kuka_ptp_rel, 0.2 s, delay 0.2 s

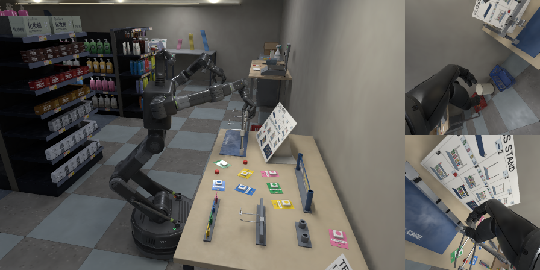R joints 107 -5 -102 49 79 -100 51, 570 -30 207, -37 -39 -85, 93 -24 -29, 14, tips 16 30 124, 24 59 126, 7 59 126, -10 43 56, -22 42 51. L joints 98 70 -55 119 69 -102 12, 429 381 353, 14 46 -88, -96 28 0, 32, tips 15 -23 124, 24 -70 125, 6 -71 125, -10 -40 66, -21 -39 59. Torso joints 279. Base. Camera 181 -1730 827, 5 92 -40, 100 -5 1

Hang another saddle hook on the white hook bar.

R: PTP_REL {A1 -0.31, A2 0.31, A3 -0.03, A4 0.93, A5 -0.15, A6 0.09, A7 0.73}
R: GRIP(0.4)
L: GRIP(32.0)
